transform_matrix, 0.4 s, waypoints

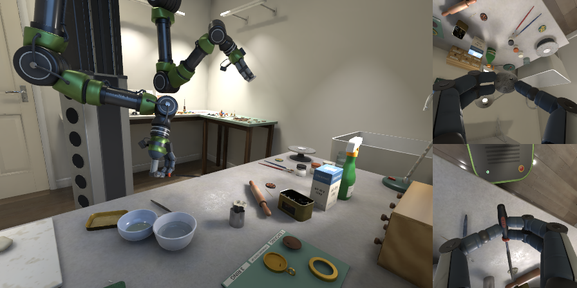R 281 -121 62, 4 18 -98, 1 98 18, 5, tips 0 -12 128, 12 11 130, -12 10 130. L 508 217 418, 64 0 -77, 0 100 0, 27, tips 0 23 129, 12 -21 131, -12 -22 131. Base. Camera 642 -701 360, -28 93 -25, 95 30 5
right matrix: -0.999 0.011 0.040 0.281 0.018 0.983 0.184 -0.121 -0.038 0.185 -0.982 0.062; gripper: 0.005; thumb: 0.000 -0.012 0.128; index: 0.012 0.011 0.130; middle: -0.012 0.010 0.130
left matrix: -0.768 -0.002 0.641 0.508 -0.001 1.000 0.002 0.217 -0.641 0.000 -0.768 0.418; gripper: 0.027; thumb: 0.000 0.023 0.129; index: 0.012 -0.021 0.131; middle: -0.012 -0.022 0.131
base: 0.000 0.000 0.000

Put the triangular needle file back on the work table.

right matrix: -0.991 -0.134 0.001 0.281 -0.134 0.991 0.005 -0.152 -0.002 0.004 -1.000 0.014; gripper: 0.000; thumb: 0.000 -0.004 0.123; index: 0.012 0.002 0.125; middle: -0.012 0.002 0.125
left gripper: 0.013; thumb: 0.000 0.011 0.122; index: 0.012 -0.012 0.127; middle: -0.012 -0.012 0.126
